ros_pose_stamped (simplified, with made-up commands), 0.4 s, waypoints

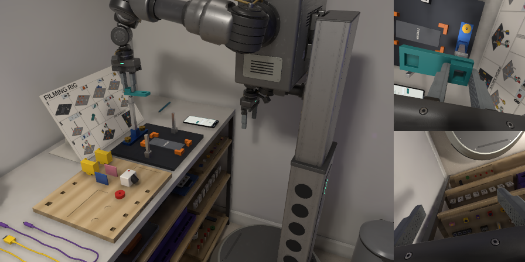R 226 -222 26, 0 0 -100, 0 100 0, 110. L 609 145 246, -8 6 -99, 99 11 -7, 29. Base. Camera -258 1043 703, 46 -75 -48, -86 -51 -2
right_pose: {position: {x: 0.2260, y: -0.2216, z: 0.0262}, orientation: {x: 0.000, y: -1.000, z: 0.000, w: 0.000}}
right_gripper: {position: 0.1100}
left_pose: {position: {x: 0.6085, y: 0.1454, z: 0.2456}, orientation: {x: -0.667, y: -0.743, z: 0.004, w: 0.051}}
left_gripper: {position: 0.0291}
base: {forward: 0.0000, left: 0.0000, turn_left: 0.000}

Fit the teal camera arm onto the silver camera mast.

right_pose: {position: {x: 0.2261, y: -0.2217, z: 0.0261}, orientation: {x: 0.000, y: -1.000, z: 0.000, w: 0.000}}
left_pose: {position: {x: 0.6086, y: 0.1451, z: 0.2364}, orientation: {x: -0.667, y: -0.743, z: 0.004, w: 0.051}}
left_gripper: {position: 0.0002}
